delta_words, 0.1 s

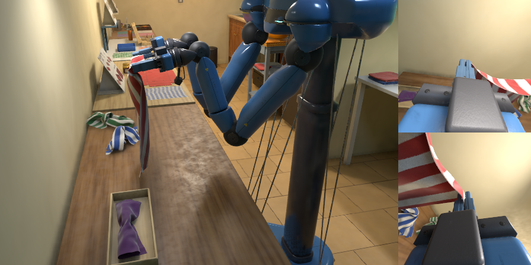R -259 278 1336, -96 20 -19, -20 -98 -4, 6. L -219 271 1112, -97 17 -19, -20 0 98, 2. Base. Camera 1540, -1 42 91, 100 2 0

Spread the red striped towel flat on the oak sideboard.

R right 0 close 6 L right 0 tipaway 0 close 2 B500500500
